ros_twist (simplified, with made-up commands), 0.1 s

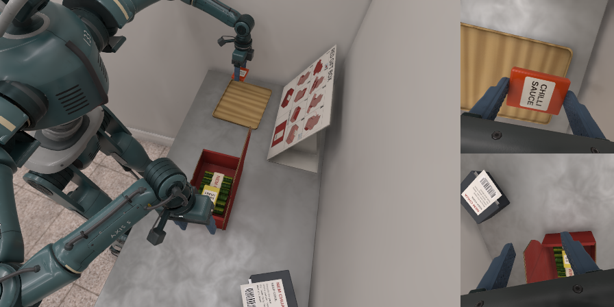R 485 -215 997, 25 1 -97, -97 -5 -25, 64. L 407 518 862, 0 -1 -100, 8 100 -1, 74. Base. Camera 595 -441 1658, -12 56 -82, 96 27 5

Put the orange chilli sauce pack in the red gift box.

right_twist: {linear: {x: 0.000, y: 0.000, z: 0.000}, angular: {x: 0.00, y: 0.00, z: 0.00}}
right_gripper: {position: 0.064}
left_twist: {linear: {x: 0.025, y: -0.237, z: 0.005}, angular: {x: -0.01, y: -0.01, z: -0.67}}
left_gripper: {position: 0.070}
cmd_vel: {linear: {x: 0.000, y: 0.000}, angular: {z: 0.00}}
